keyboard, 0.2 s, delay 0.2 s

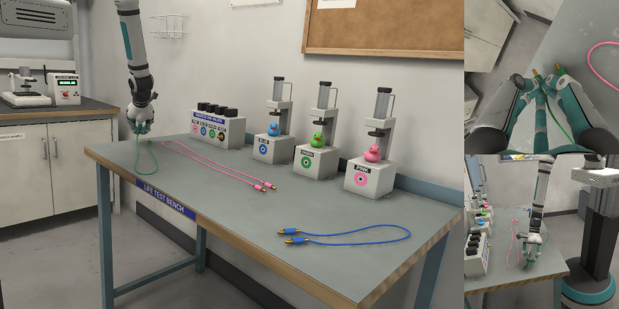R -358 299 1369, -17 81 56, 21 59 -78, 9, tips 0 -12 145, 11 -4 145, 9 9 146, -9 9 146, -11 -4 145. Base. Camera 358, 2 27 96, 100 -7 0

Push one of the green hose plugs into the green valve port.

> d29 r15 s4 k4 e8 x9
